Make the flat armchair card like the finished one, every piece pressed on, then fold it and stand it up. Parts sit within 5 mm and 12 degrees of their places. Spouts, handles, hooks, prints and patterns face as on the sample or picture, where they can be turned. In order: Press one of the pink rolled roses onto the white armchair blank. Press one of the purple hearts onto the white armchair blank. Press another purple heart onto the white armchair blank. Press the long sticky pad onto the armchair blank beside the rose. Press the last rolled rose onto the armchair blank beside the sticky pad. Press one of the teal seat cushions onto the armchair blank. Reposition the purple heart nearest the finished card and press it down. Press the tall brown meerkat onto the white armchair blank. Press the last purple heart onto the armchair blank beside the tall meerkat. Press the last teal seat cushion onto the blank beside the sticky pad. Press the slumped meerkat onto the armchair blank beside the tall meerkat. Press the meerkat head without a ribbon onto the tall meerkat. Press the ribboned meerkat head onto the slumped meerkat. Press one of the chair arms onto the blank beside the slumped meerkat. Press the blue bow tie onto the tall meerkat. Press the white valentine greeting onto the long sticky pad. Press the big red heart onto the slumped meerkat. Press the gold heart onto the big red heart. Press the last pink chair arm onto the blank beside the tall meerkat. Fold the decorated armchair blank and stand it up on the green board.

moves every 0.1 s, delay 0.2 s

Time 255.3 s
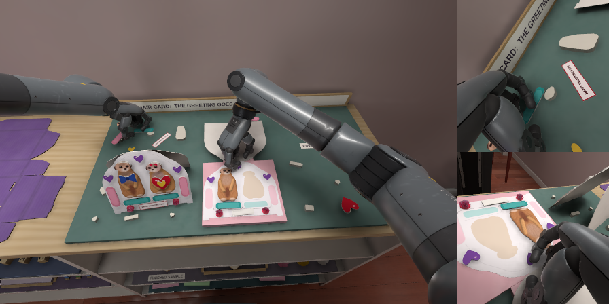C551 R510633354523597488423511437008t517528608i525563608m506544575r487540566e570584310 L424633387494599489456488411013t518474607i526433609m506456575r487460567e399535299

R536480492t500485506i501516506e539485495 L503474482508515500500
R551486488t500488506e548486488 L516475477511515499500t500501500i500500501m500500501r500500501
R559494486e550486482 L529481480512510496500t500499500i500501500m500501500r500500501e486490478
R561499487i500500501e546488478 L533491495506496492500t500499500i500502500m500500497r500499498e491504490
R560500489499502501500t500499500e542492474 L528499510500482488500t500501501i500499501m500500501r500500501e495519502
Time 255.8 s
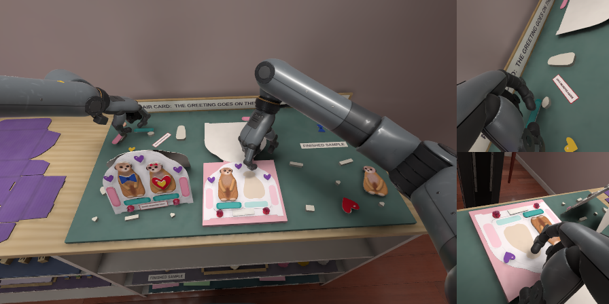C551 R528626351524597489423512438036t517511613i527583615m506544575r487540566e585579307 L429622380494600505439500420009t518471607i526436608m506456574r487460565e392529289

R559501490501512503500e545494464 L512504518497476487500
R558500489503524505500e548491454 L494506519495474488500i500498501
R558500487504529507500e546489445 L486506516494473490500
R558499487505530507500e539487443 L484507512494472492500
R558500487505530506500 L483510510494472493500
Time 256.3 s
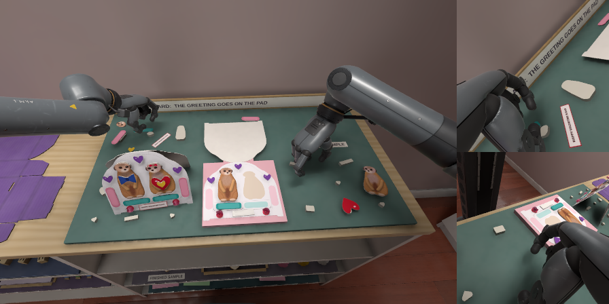C551 R560626344515598487409508458037t517510614i527583615m506544575r487540566e611574288 L436622386513599503472507404010t518472608i526435609m506456575r487460567e389536288

R557500488506530505500 L484512509494473494500
R557501488507529504500 L487515507495478496500
R554503487507528503500 L491515504497484497500
R542506490506522502500 L495510502498491499500
R527508494504514501500
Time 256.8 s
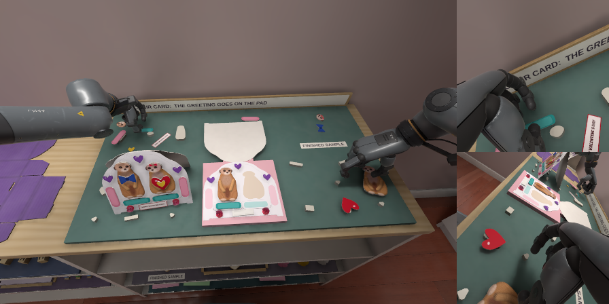C551 R591626338498600496401499514037t517510614i527583615m506544575r487540566e628561258 L428629390524597501519497402010t518472608i526435609m506456575r487460567e389543290

R514507497501507500500
hold
hold
hold
R500500499
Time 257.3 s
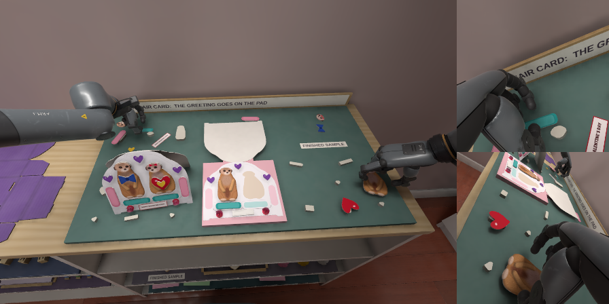C551 R601629336497600501406497533037t517510614i527583615m506544575r487540566e630551248 L428630391524597501523495403010t518472608i526435609m506456575r487460567e390545291

hold
hold
R500500499
hold
hold
hold
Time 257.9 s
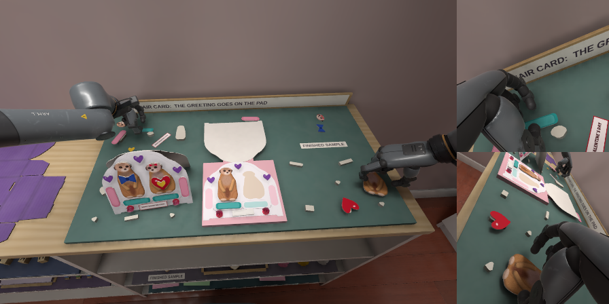C551 R601629336497600500406497533037t517510614i527583615m506544575r487540566e630551248 L428630391524597501523495403010t518472608i526435609m506456575r487460567e390545291

L500504499
L499508499
L499510500
R500500500 L500509500
L501507499
L500505499
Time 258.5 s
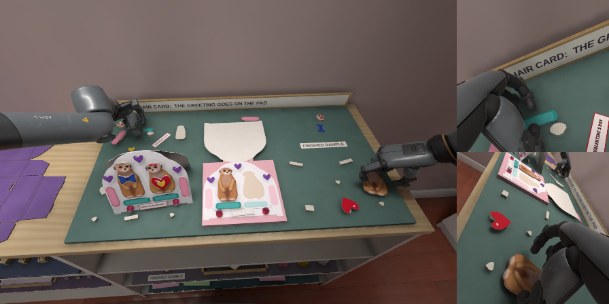C551 R601629336497600501406497533037t517510614i527583615m506544575r487540566e630551248 L427633391524597501523495403010t518472608i526435609m506456575r487460567e390546291

L500503500
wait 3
L500502500t499500500
L500503500
hold
Li500499501
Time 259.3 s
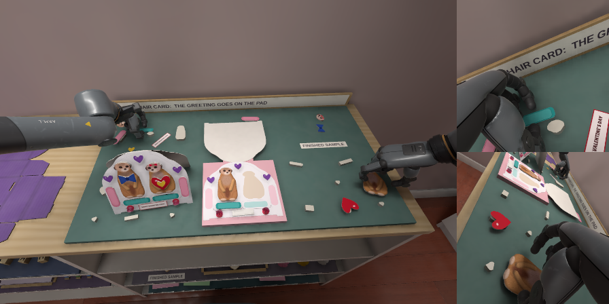C551 R601629336497600501406497533037t517510614i527583615m506544575r487540566e630551248 L427635391524597501523496403010t518473608i526436609m506456575r487460567e390548292

L499503500
hold
Lt500497500i500502501
L499502499t500495500i500504500
Li499505500
Li499505500
L500501500i500504500
Lt500499500i500504500
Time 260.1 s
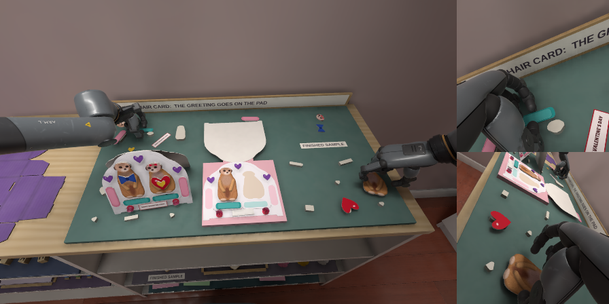C551 R601629336497600501406497533037t517510614i527583615m506544575r487540566e630551248 L427635391524597502523496403004t517468607i525440609m506456575r487460567e390548291

Lt500502499i500501499m500500499
Lt501499499i500502498m500500497r500500497
hold
Lt501496499i500503499m500500497r500500497
Lm500500497r500500497
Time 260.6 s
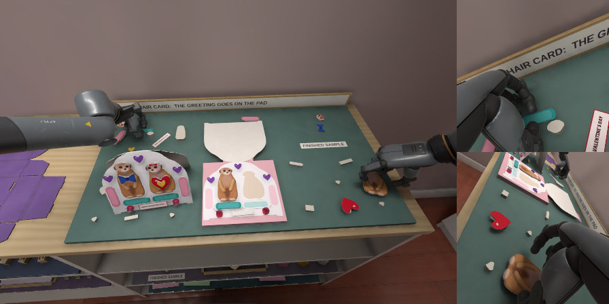C551 R601629336497600501406497533037t517510614i527583615m506544575r487540566e630551248 L427635391524597501523496403003t517469607i525442608m506456573r487460565e390548291

Lt500497499m500500497r500500497
Li500504499m500500497
Lm500500497r500500497
hold
Lm500500497r500499498
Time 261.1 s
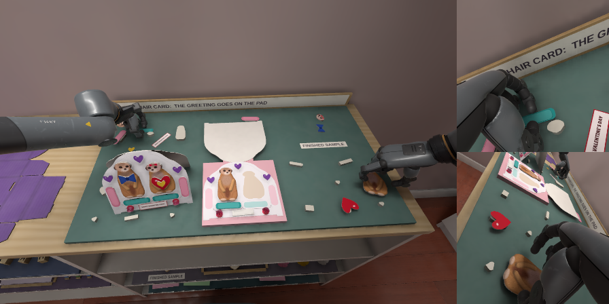C551 R601629336497600501406497533037t517510614i527583615m506544575r487540566e630551248 L427635391524597501523496403003t517469607i525442609m506456569r487460561e390548292

hold
hold
L500498499m500499499r500499499e501496501
L499495499e501493501
L499490500
L503485500500501500500t500498500i500502499m500500501r500500501
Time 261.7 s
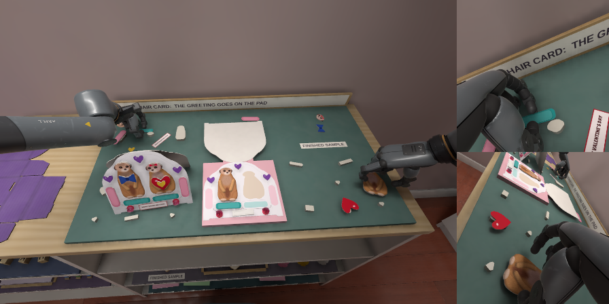C551 R601629336497600500406497533037t517510614i527583615m506544575r487540566e630551248 L427635390524597501523495403003t517469607i525442609m506456565r487458558e390548292

L516479495499508500500m500501502r500500502
L531476490498515500500m500501503
L545483486498520501500t501497499i500503499r500501502
L554491483498523501500
L558496482497522500500e515491515
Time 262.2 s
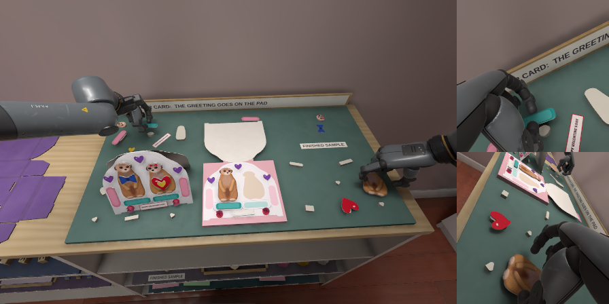C551 R601629336497600501406497533037t517510614i527583615m506544575r487540566e630551248 L437625388523597496508494401003t517469608i525442609m506456567r487458560e390542291

L558498482497520500500
L557498480498517500500
L555499477498512500500
L551499471499507500500
L547499465
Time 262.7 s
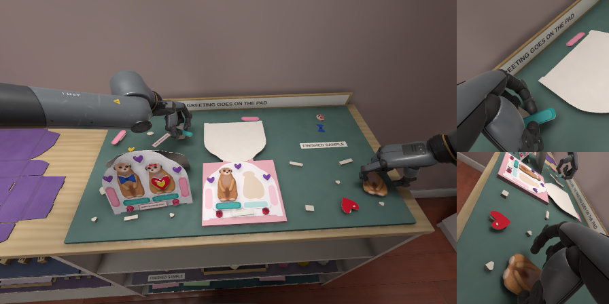C551 R601629336497600500405497533037t517510614i527583615m506544575r487540566e630551248 L468624377518597484472490405003t517469608i525442609m506456568r487459561e397538298

L542499459500498499500e502506503
L539499456500494499500e503508504
L537500453501489500500e505514506
L535500451502485500500t501496499i500504498e510518509
L535500450503481499500m500500499r500499499e517521514
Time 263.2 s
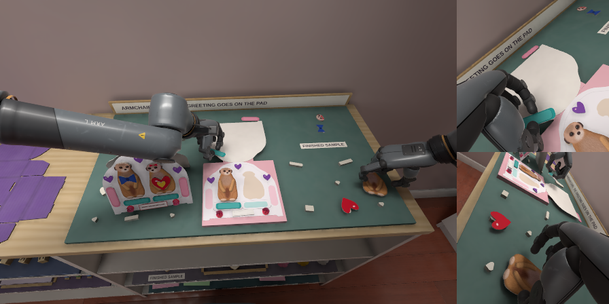C551 R601629336497600500406497533037t517510614i527583615m506544575r487540566e630551248 L493624356518597484474489404003t517469608i525442609m506456568r487459561e401542302

L534501450503478499500t501495498i500505497r500499498e528523519
L533503451502476499500t501495498m500499498e541528523
L531506455502476499500e548530522
L523510468502482499500r500500499e541526515
L513512481501489499500
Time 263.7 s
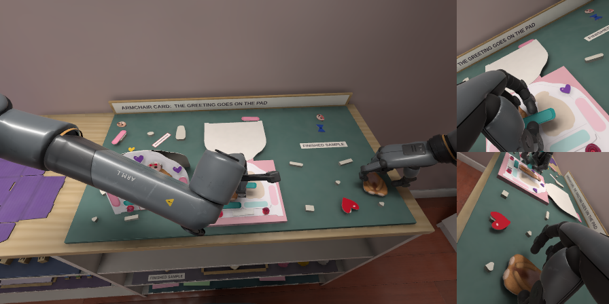C551 R601629336497600501405497533037t517510614i527583615m506544575r487540566e630551248 L512625329523597497513494401003t517469608i525443609m506456567r487458559e413554310

L505508492500495500500
L500503498t501497499i500504498
L499501500i500503498m500501501r500500501
Lm500501502r500500502
R500501500
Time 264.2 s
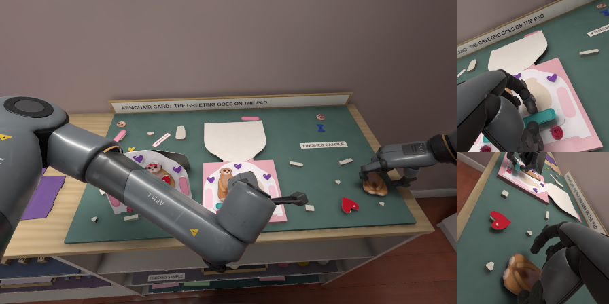C551 R601628336497600501405497533037t517510614i527583615m506544575r487540566e630551248 L517629322524597502527496404003t517469608i525443609m506455566r487458558e426562315

R499504501 L501503501500501500500
R499507501 L501506501500503500500
R499508501 L501507501500504500500
R500508500 L502507502500503500500
R500506500 L501507501
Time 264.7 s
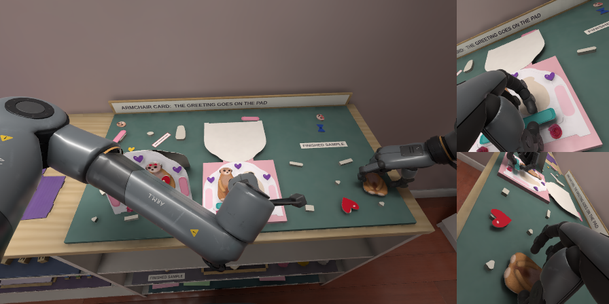C551 R601631336497600501405497533037t517510614i527583615m506544575r487540566e630553248 L517631322524597501524496403003t517469608i525443609m506456568r487458560e426563314

R500504500 L500506500
L500503499
hold
L500501500
hold
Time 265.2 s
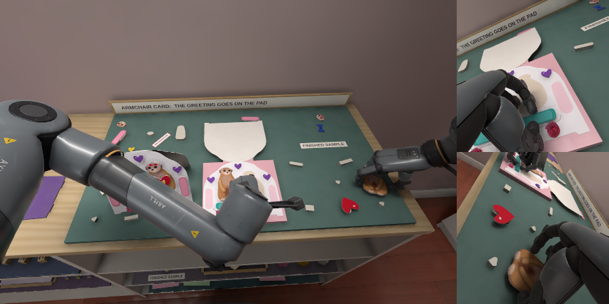C551 R601633336497600501405497533037t517510614i527583615m506544575r487540566e630555249 L518633323524597501522496403003t517469608i525442609m506456568r487458560e426564314

hold
Li500504499
Lt501496499
R500500501 Li500505498m500500499r500500499
Lm500499498
Lr500500498
hold
Lm500500499
Rt500505494i500495494 Lt500498499i500502499
R500501500 Lt500499500i500501500m500500501r500500501
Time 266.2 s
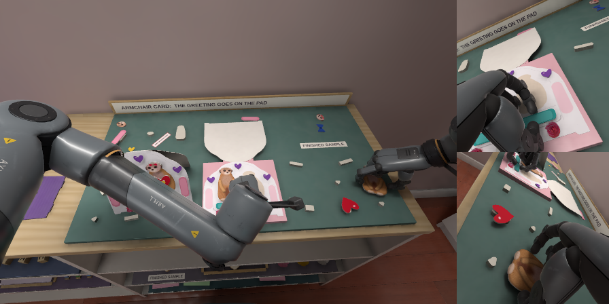C551 R601633336497600501406497533037t517510614i527583615m506544575r487540566e630555249 L518633323524597501522496403003t517469608i525443609m506455566r487458558e426564314

R500502500t500505495i500495495e500499501 Lt500501500i500499500m500500501
R499502500t500501500i500499500e500499501 Lt500502500i500498500
R500501500t500503500i500497499m500500498r500500499e500500500 L500498500t500503500i500497500
R500501500t500504499i500496499m500500501r500500501 L500493500t500503500
Rt500499500m500500501 L500492495498501499500t500501500i500497500m500500502r500501502
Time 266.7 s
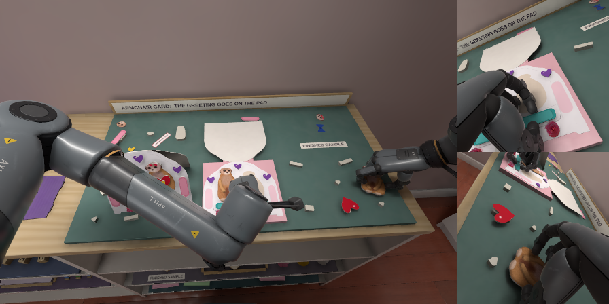C551 R600634336497600500405497533029t517515609i527577610m506544575r487540566e630555249 L518633323524597501522495403005t517470608i525441609m506455566r487458559e426564314

Ri500495500m500500501r500500501 L499495486495502499500t500499500m500501505r500501505
Ri500496501 L499499485494501499500t500498500m500500506r500501505e496500499
Ri500496500 L500503492m500500505r500501505e499500500
Ri500495500 L500506498m500500504e501502500
Ri499495500 L500507500r500500502e501502500
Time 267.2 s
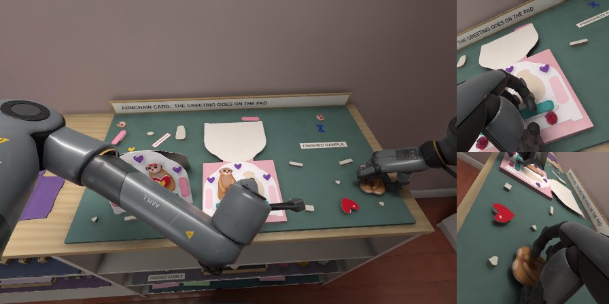C551 R601634336497600501406497533027t517514609i526571609m506544575r487540567e630556249 L518631318526597494520489403007t517470608i525438609m506456572r487459564e424563314

Ri500495500 L500505500
Ri500495500 L500504499
Ri500495500
Ri500495500
Ri500495500 L500504499499501500500i500498502
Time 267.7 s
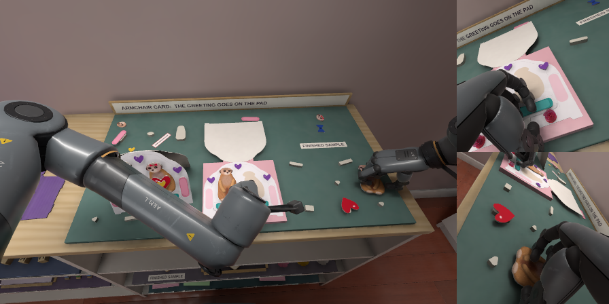C551 R601634336497600501406497533023t517514609i525564609m506544575r487540567e630556249 L518633318526597495521490403005t517470608i525439608m506456575r487460566e425564314

Ri500495500
Ri500495500 Li500497502
Ri500495500 Li500497503
Ri500495500
Ri500495500 Li500497503
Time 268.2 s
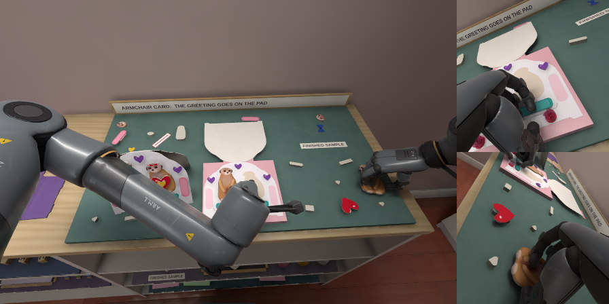C551 R601634336497600501406497533019t517514609i525556609m506544575r487540567e630556249 L518633318526596495520490403005t517470608i525439608m506456575r487460566e425564314

Rt500502499i500499499
Rt500505498i500498498m500500497r500500498 L500504499i500496503
Rt500505498r500500497 L500503499t500502500i501494503
R500497500t500502500i500504502r500500498 L500499499t500508501i501487503
R500493500t500496504i502519507m500500501r500500501 L499493501i501486502
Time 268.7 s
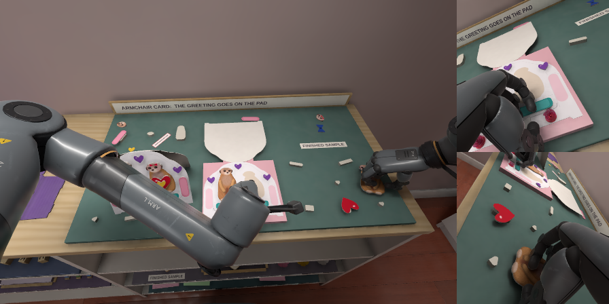C551 R601634336497600501406497533014t517517608i524551607m506544573r487540566e630556249 L518633318526596495520490403006t517470608i525439608m506456575r487460566e424564314

R500494500t500492505i503530508m500500503 L493485515499499502500t500505500i501488501
Rt500492506i502526506 L485480530498498505500i500498499
L477484543497499507500i500504499e484474497
L473491550497499507500i500506499e482476495
R500496501 L470496552497499507500e484482494
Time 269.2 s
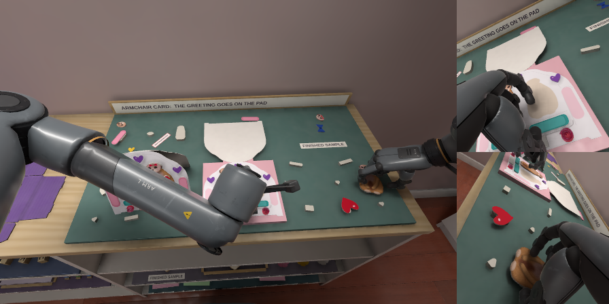C551 R601632336497600501406497533034t517511613i527580616m506544575r487540566e630554249 L513626326521597493522488403019t517477608i526425610m506456575r487460566e421559313

R500492501 L467499550497500508500e487486495
R499489500 L464499549498502508500e487488495
R499488499 L463498547499503508500e489490494
R500492500 L460499544500504507500e487490493
R500498500 L457500540500506507500e487492492
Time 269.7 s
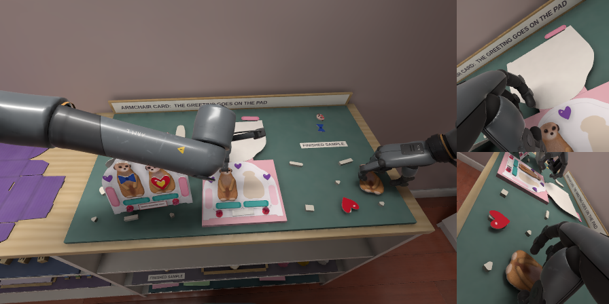C551 R600628336497600501405497533037t517510614i527582616m506544575r487540566e630552249 L494624353507599487523486404017t517477608i526430609m506456575r487460566e413549310

L453500536500508507500e485493490
L450501531501509507500e481493487
L448500527503511506500e480494485
L446500523503513506500e479494483
L444502519504515506500e476496479
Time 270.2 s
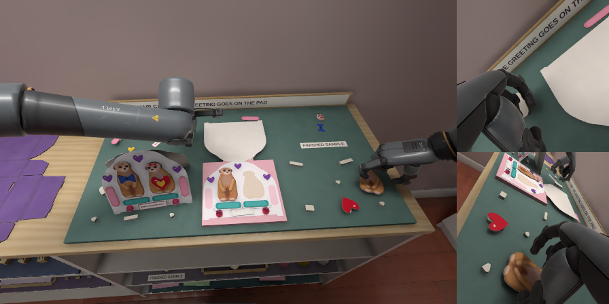C551 R600627336497600501405497533037t517510614i527582616m506544575r487540566e629550248 L469623373493599488511489401017t517477608i526430609m506456575r487460566e405545305

L444502516505516505500e476497477
L443502516505517505500e478497477
L443502516506518505500e482497479
L444503518506516503500
L446504520505513500500
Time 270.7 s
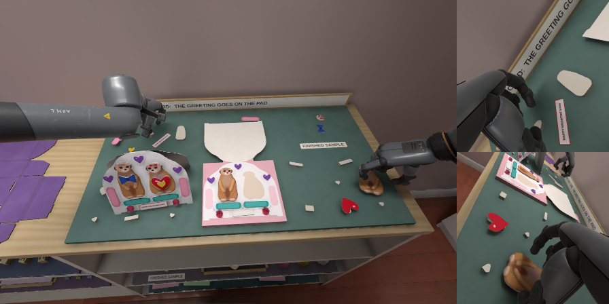C551 R600628336497600501406497533037t517510614i527582616m506544575r487540566e630551249 L437625384480598500482496402017t517477608i526430609m506456575r487460566e393543294

L449507521504511499500
L456511521503510500500
L471514516502507500500
L484515510502504500500
L493510504
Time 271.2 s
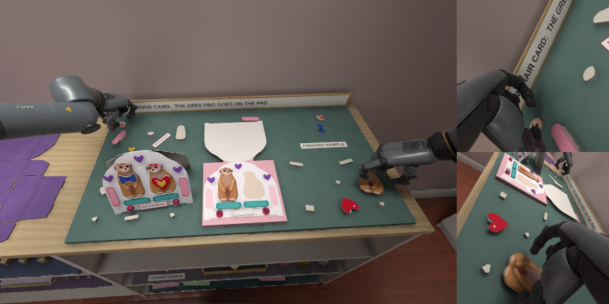C551 R601627336497600501405497533037t517510614i527582616m506544575r487540566e630550249 L410628395480597513460504408017t517477608i526430609m506456575r487460566e389542289

hold
L500500499
hold
hold
R498497501501506500500
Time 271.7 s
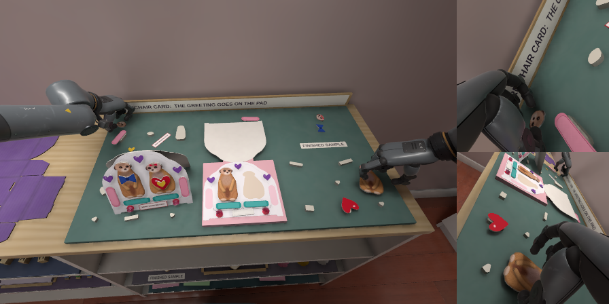C551 R600627336497600501405497533037t517510614i527582616m506544575r487540566e630550249 L407631397480597514458505409017t517477608i526430609m506456575r487460566e390545291

R497496501501512500500
R496501501500511500500
R496508502500506500500
R497509502
hold
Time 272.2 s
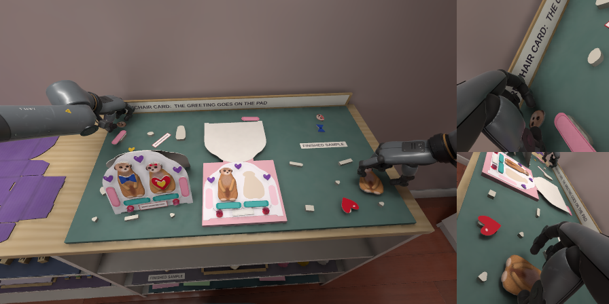C551 R599627337497600501411497545037t517510614i527582616m506544575r487540566e630546247 L407631397480597514458505409017t517477608i526430609m506456575r487460566e390545291

hold
hold
hold
hold
R501504500500501500500
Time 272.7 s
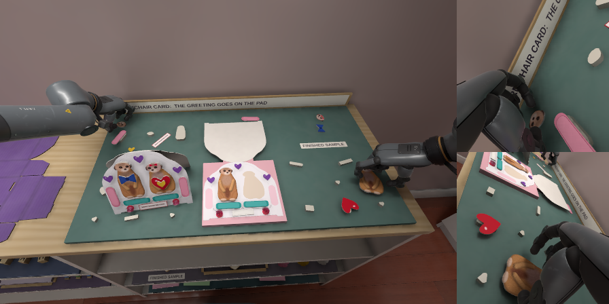C551 R599629337497600502411497546037t517510614i527582616m506544575r487540566e630547247 L407631397480597514458505409017t517477608i526430609m506456575r487460566e390545291

R501507499
R500509499500501500500
R500508500
R500506500
R500504499
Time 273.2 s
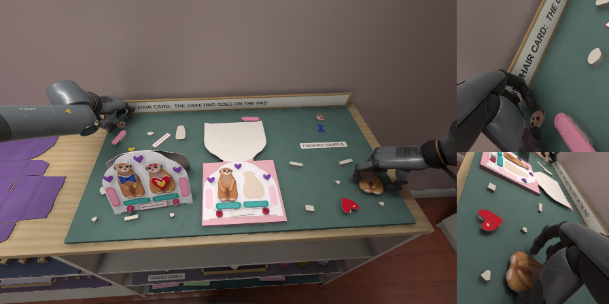C551 R599632337497600501412497547037t517510614i527582616m506544575r487540566e630549247 L407631397480597514458505409017t517477608i526430609m506456575r487460566e390545291

hold
L500500500
Ri500501499
hold
Ri500498496
R500501500i500495494
R500502500i500494495
Ri500495497
